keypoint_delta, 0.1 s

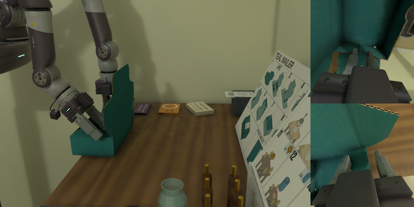R -175 342 797, 66 74 -11, -16 0 -99, 63. L -171 357 998, -1 100 0, -98 -1 18, 25. Base. Camera 1225, -1 31 95, 100 4 0

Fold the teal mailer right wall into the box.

R505515500500501495501501504 L499507501495500500504500499 B500500500
